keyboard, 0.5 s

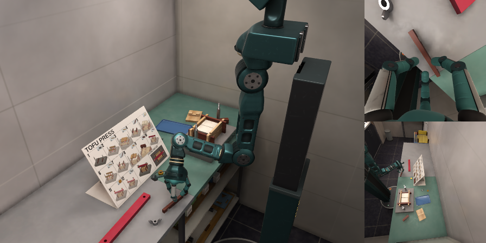R -32 945 941, 0 100 0, 20 0 98, 32, tips 0 -25 153, 21 12 153, -21 12 152. Base. Camera 1001, 0 53 85, 100 1 0

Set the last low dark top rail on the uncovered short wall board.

> f32
